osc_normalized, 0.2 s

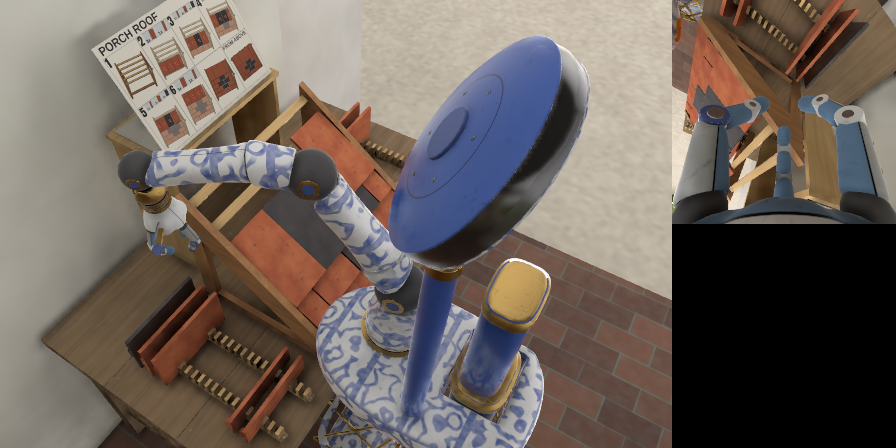R 525 162 1149, -3 -12 -99, 100 8 -4, 39, tips 0 -28 146, 24 14 147, -24 14 146. Base. Camera -191 641 2173, 34 -53 -78, -85 -53 -1

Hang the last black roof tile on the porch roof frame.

[0.029, 0.027, -0.064, 0.019, -0.005, -0.014, 0.44, 0.000, 0.000, 0.000, 0.000, 0.000, 0.000, 0.000, 0.000, 0.000, 0.000, 0.000, 0.000]
